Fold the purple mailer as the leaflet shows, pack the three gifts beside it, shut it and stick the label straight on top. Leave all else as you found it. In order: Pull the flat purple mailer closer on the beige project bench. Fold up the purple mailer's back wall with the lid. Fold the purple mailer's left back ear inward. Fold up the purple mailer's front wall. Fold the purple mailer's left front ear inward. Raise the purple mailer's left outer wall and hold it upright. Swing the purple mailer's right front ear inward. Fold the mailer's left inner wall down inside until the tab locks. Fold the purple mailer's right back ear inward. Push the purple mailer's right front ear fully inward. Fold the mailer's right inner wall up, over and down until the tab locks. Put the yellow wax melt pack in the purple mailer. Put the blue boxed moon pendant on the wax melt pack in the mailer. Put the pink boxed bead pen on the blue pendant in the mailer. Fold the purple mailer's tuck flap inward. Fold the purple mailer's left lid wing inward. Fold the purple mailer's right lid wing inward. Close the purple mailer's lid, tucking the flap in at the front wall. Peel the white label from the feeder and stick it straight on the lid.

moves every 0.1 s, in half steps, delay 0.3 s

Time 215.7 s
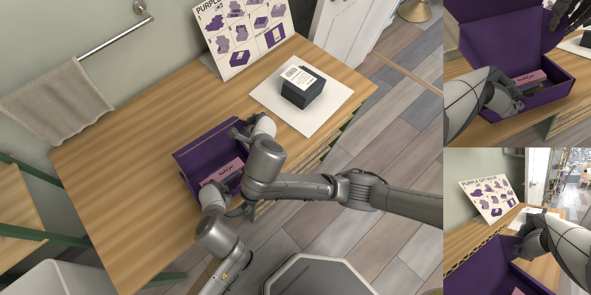C563 R498666347454580539563499577002t519551632i524566633m507573634r489579632e575677297 L480693304532592522556500417000t517460633i525446634m507446635r489446631e438655193

Rt503527484m499492497 Lt499466483
Rt503527485 Lt499466483m496513492
Rt503527485i498487495 Lt499466483
Rt502527485 Lt499466483
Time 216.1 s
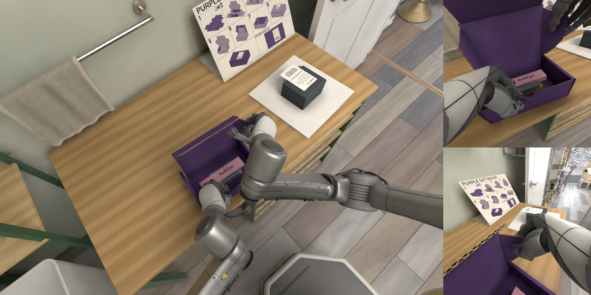C563 R498666347454580538563499578000t519553631i524565633m507572634r489578631e575677297 L480693304532592522556500417000t517460633i525446634m509447635r489446631e438655193

Rt502527484 Lt499466483
Rt502527484 Lt499466483
R503498500t502527484 Lt499466483i498508496
R499498499t502527485 Lt499466483
R494498495t502527485 Lt499466483r501509495
R491498492t502526485 Lt499466483
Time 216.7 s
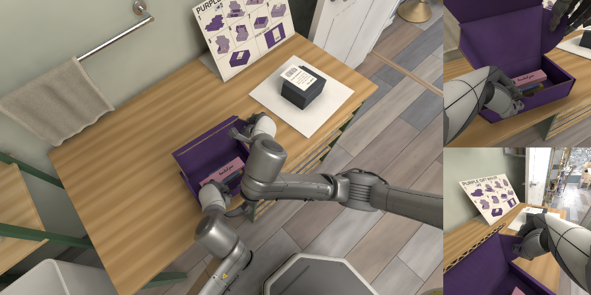C563 R498666347454580538563499578000t519553632i524565633m506572634r489578631e575677297 L480693304532592522556500417000t517460633i525446634m508446635r489446631e438655193

R490498493t502526485i499485495m500492498 Lt499466483m497514492
Rt502526485i499485494r500496500 Lt499466483r499507496
R500498497t502526485i498484494 Lt499466483
Rt502527485m500492497 Lt499466483
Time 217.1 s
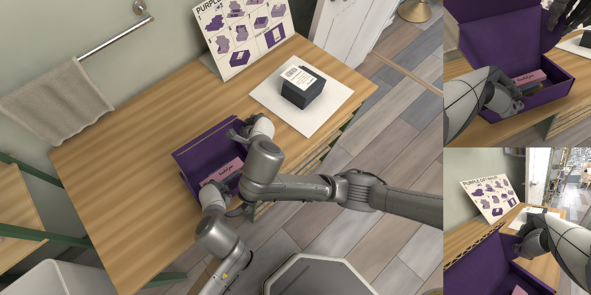C563 R496666346454580539563499577000t519553631i524566633m506571634r489576631e573677297 L480693304532592522556500417000t517460633i525446634m508447635r490446631e438655193

Rt502527485i498484494r500495499 Lt499466483
R504498501500498500500t501521489i499488496m500494498r500496499 Lt499466483r501507496
R510498507503480503500t500507497i500496499m500498500r500499500 Lt499466483
R517496510507462504500t500499500i500501500m500501500r500501500 Lt499466483
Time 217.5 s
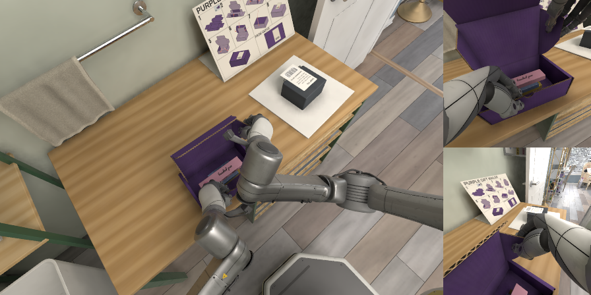C563 R495666346454580538563499577000t519553632i524566634m506571634r489576631e573677296 L480693304532592522556500417000t517459633i525446634m507447635r488446631e438655193

R519498512510452507500e591516531 Lt499466483r500506497
R516500512510448507500i500501500m500501500r500501500e598510535 Lt499466483
R517506510510448507500t500500499i500501500m500501500r500501500e603508532 Lt499466483
R520512510510448507500t500498499i500503500m500503500r500503500e609504529 Lt499466483
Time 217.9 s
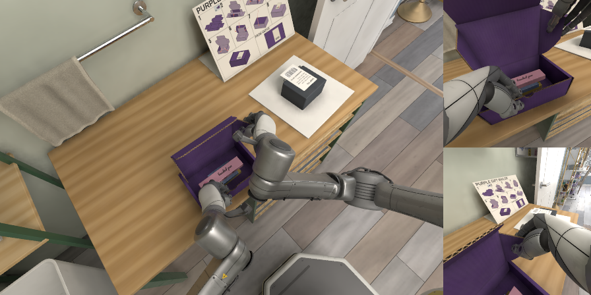C563 R497666347444577531545497589003t519551632i524567634m506572634r489577632e584679300 L480693304533592522556500417000t517459633i525446634m507446635r489446631e438655193

R520516510510448507500t498488500i500508500m500507500r500507500e613496527 Lt499466483
R520518513512446508500t496479502i500512501m500510501r500509500e612486529 Lt499466483
R522520515512446508500t496477502i501513501m500510501r500508500e610478530 Lt499466483
R522520515510448507500t497484501i501508501e602468533 Lt499466483
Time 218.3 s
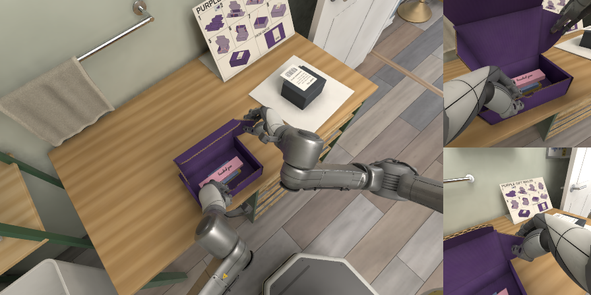C563 R499668349434574513510491599009t518548632i524571634m506576634r489581632e606680306 L480693304533592522556500417000t517459633i525446634m507446635r489446631e438655193

R520518513510448507500t498491501m500502500r500501500e595454538 Lt499466483
R520518513510448507500i500499501m500499500r500498500 Lt499466483
R522518515510448507500i500498500m500498500 Lt499466483
R520516513510450507500i500497500m500497500r500497500 Lt499466483
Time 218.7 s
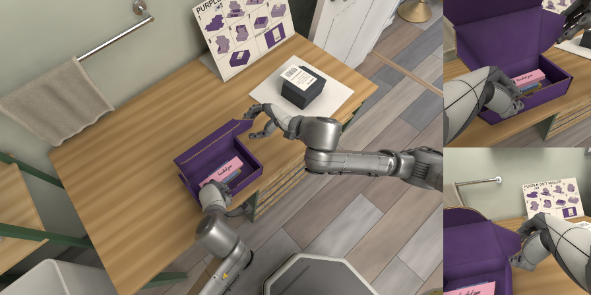C563 R503673351429571493473483595043t514525634i525583635m506585635r489588632e627674313 L480693305532592522556500417000t517459633i525446634m507447635r489447631e438655193

R515508495506468505500m500497500r500497500 Lt499466483
R509502473i500498500m500497500r500497500 Lt499466483m498514491
R499500456i500498500m500497500r500497500 Lt499466483i497509496
R492496455501502499500r500497500 Lt499466483m498514492
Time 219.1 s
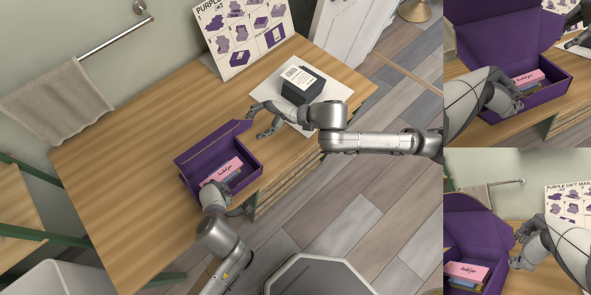C563 R506676352432569475446475580042t514523634i525581635m506582635r489585632e639661321 L480693305532592522556500417000t517459633i525446634m507447635r489447631e438655193

R482492457507506498500i500498500r500497500 Lt499466483i498510496m500513493
R477490463510510498500i500497500m500499500r500497500 Lt499466483i499511495
R482490475507508498500 Lt499466483m499513492
R492494488 Lt498466483m501511494r500504498
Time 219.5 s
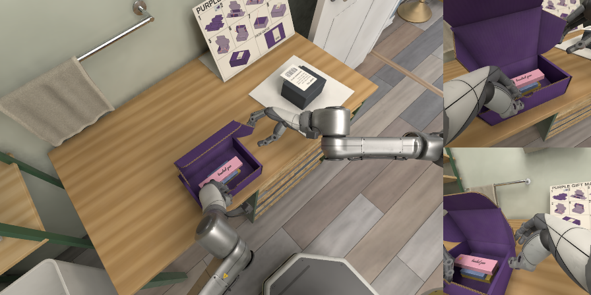C563 R505676344432570478447474581040t514523634i525580636m506579635r489581632e638666317 L480693305532592522556500417000t517459633i523446634m506447635r489447630e438655192

Lt498466483i497510496
Lt498466483m500512493
R498498496i501497499 Lt498466483
R490500491503496500500 Lt498466483i498511495
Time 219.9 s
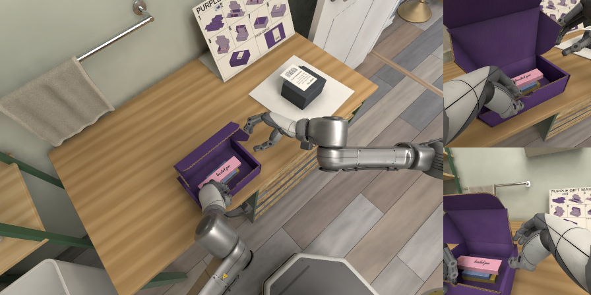C563 R503675341432571482450472582040t514523634i524579636m506579635r489579632e634670314 L480693304532592522556500417000t517459633i525446634m505447635r489448630e438655193

R479500484506492500500 Lt498466483m502511494
R472498480510496498500 Lt498466483
R469494480511506497500e456520489 Lt498466483m500512493
R468492482513514498500e447530478 Lt498466483m496515491
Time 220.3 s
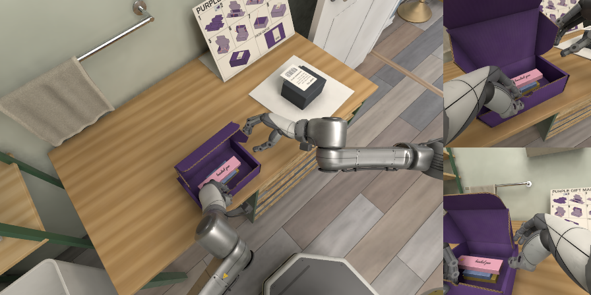C563 R501675340432571482448471580039t514523634i525578635m506579635r489579632e633670315 L480693304532592522556500417000t517459633i524445634m505447635r489448630e438655192

R467492483513516498500e444532476 Lt498466483
R465494488514516496500e441528476 Lt498466482i497512494m497514491r500502499
R467494492513516498500i501501501e442522477 Lt498466482r500501500
R477494495508510500500e460514485 Lt498466483m498513492
